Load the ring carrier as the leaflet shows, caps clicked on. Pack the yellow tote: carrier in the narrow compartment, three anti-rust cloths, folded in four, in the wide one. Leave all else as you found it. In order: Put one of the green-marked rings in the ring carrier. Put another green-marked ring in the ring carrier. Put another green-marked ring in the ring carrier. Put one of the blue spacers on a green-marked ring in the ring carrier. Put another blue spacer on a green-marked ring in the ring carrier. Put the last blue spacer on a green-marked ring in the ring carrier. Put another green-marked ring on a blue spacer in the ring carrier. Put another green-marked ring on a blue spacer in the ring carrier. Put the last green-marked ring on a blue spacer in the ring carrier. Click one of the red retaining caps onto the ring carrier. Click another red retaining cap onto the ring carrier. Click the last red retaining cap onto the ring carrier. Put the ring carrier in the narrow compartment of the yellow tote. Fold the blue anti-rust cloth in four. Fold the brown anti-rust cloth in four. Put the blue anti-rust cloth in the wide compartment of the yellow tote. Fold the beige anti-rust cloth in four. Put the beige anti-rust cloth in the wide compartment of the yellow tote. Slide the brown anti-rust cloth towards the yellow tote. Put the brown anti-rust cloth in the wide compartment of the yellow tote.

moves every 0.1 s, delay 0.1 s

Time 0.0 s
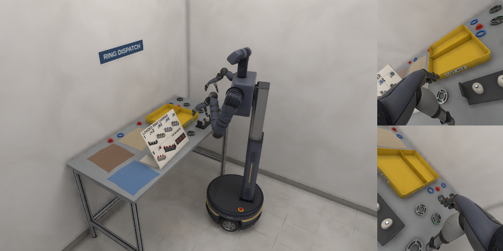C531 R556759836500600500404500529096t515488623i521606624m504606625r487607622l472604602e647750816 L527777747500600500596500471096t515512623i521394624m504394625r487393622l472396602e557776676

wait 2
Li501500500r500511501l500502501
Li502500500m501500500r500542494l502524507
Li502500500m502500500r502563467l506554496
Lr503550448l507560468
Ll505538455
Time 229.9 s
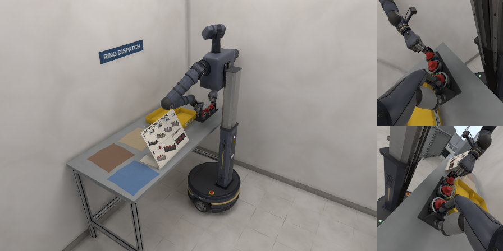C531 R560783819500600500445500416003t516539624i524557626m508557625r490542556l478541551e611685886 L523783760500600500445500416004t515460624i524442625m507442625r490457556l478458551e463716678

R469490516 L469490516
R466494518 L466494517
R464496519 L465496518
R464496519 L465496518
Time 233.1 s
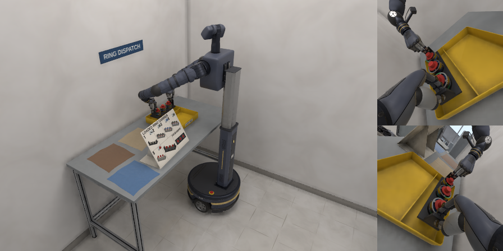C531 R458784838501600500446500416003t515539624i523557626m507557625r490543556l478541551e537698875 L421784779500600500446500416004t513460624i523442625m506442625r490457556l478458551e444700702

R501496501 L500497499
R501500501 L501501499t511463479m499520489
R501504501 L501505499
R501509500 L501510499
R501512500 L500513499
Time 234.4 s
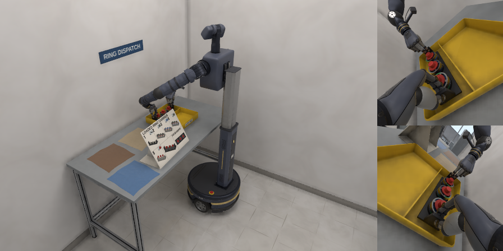C531 R459798838501600500446500416003t515539624i523557626m507557625r490543556l478541551e535708868 L422798779500600500446500416004t514460624i523442625m506442625r490457556l478458551e447708708

R501498500e498501500 L500500499
R500498500e498500500 L500501499
R500499500e498502499 L500502499
R499499501e498501499
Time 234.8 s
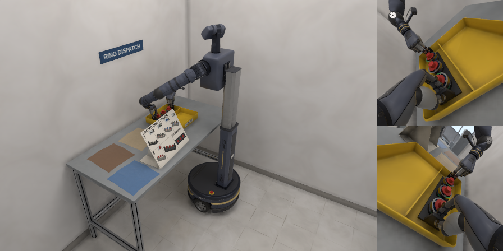C531 R459799838500600500446500416003t515539624i523557626m507557625r490543556l478541551e535709868 L422799779500600500446500416004t514460624i523442625m506442625r490457556l478458551e447709708

Re498500500 L500503499
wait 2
L499501499
R499502501t504529487i497483493m498484492 L499503499t509471486i497517492m499515492
Rt501510497i499494498m499494498 L500503499t503490497i499506498m500505498
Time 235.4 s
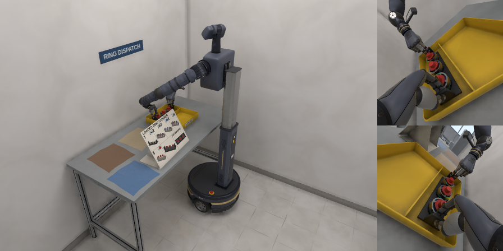C531 R459799838500600500446500416003t515538624i523557626m507557625r490543556l478541551e535709867 L422799779500600500446500416004t514460624i523442625m506442625r490457556l478458551e447709709

Rt500499500i500501500m500501500 Lt500501500i500499500m500499500
Rt500498500i500502500m500502500 Lt501502500i501498500m501498500
R500502501t500497500i500503500m500503500 Lt501503500i500497500m500497500
Rt500497500i500504500m500504500 Lt500504500i500496500m500496500
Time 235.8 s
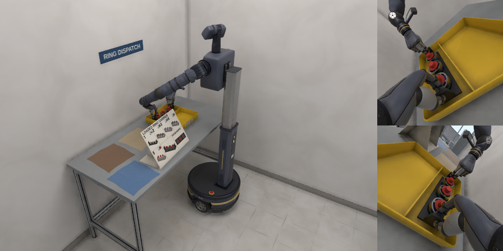C531 R459799838500600500446500416008t515536624i523559627m507559626r490543556l478541551e535709867 L422799779500600500446500416008t514463624i523440626m506440625r490457556l478458551e447709709

Rt500495500i500506499m499506499r500498503l500500503 Lt500506500i500495500m500495500r500502504l501502504
Ri500503499m499503499r500497504l500499503 Lt501505500i501497500r500501503l500501503
Rm499501500r500498507l501498506 Li501500500m501500500r500502507l501502505
Rl500499503 L500499500m501502500r500500504l500500503
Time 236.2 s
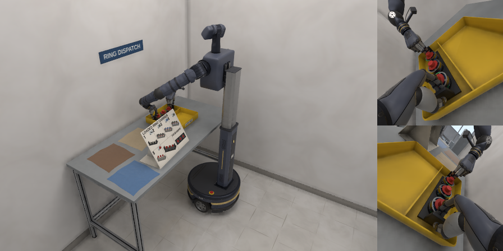C531 R459800838500600500446500416018t515531624i523564626m507564625r490541559l478541553e535709867 L422800779500600500446500416019t514468624i523435626m506435625r490459559l478460554e447709709

Rm500499500r500500504l500500502 Li500502500r500500504l500500503
Ri501499500l500500502 Lr500500502l500500502
Rr500500502 Lr500500502
Ll501500501
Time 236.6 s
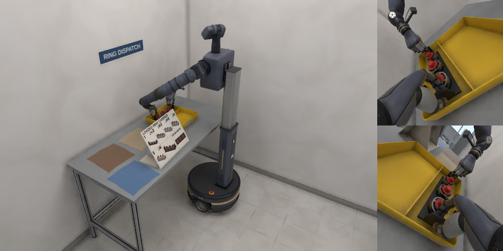C531 R459800838500600500446500416018t515531624i524564626m506563625r490540565l478540557e535709867 L422800779500600500446500416018t515469624i524437626m507436625r490459564l478460558e447709709

Rl501500501 Lr500500501l501500501
R500498500l501500501 L500499500r500501501
R500493500 L500494500l500501501
R500487500 L500487500e495490494
R500482500 L500481500e494486492
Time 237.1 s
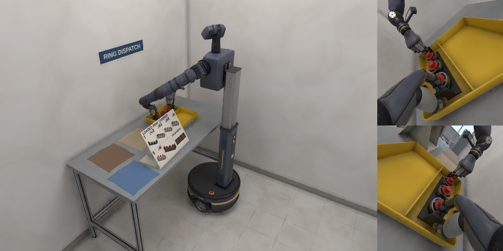C531 R459799838500600500446500416018t515531624i524563626m506563625r490540566l479540559e535709868 L422798779500600500446500416018t515469624i524437626m507436625r490460566l479461559e447709708

R500478500 L501478500e494486490
R500475501 L501476500
R501473500t500495500i500504500m500504500e503480513 L501474500t500505500i500495500m500496500
R505471500500503500500t500487500i500513500m500513500e506476516 L504472499500497500500t500513500i500487500m500487500
